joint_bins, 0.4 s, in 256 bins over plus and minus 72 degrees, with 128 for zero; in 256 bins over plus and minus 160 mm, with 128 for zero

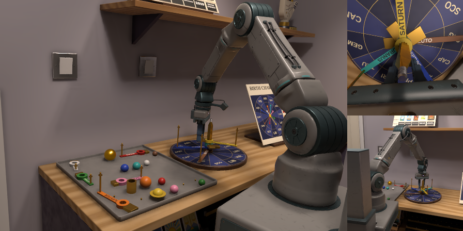R joints 25 41 -2 96 2 44 -51, 550 -240 71, 0 0 -100, -40 92 0, 25. Torso joints 507. Base. Camera -127 722 423, 64 -74 -22, -75 -66 6

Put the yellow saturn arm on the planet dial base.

128 129 128 128 128 127 128 1 128 128 128 128
